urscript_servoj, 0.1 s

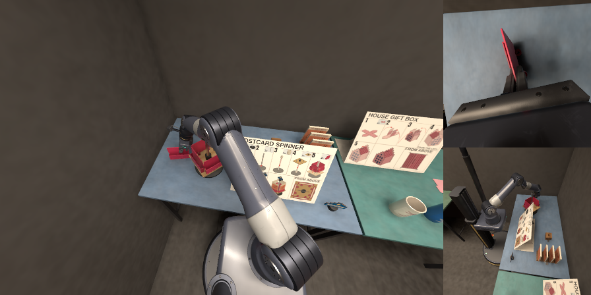R joints -42 68 53 26 52 101, 483 484 67, -10 37 -93, 96 28 0, 2. Torso joints 554. Base. Head 10 53. Camera 15 168 772, 59 10 -80, 17 -99 0
servoj([-0.7326, 1.1874, 0.9259, 0.4517, 0.9003, 1.7608])
rq_move(250)
set_torso([0.554])
set_base([0.000, 0.000, 0.0000])
set_head([0.1670, 0.9223])

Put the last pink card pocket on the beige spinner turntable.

servoj([-0.7280, 1.1551, 0.8989, 0.4445, 0.9806, 1.7299])
rq_move(254)
